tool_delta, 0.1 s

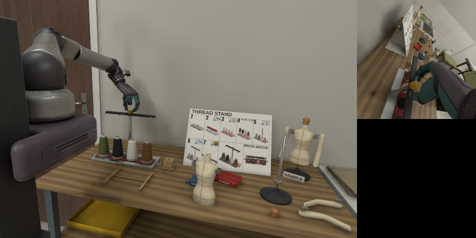R -234 245 1156, -1 100 1, 89 2 -45, 34, tips 14 21 125, 24 70 125, 6 71 125, -10 42 58, -22 41 53. Base. Camera 507, 1 24 97, 100 -5 0

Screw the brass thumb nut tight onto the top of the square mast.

R499499495498499423501t501500500i500501500m501501500r500498505l500500503 B500500500
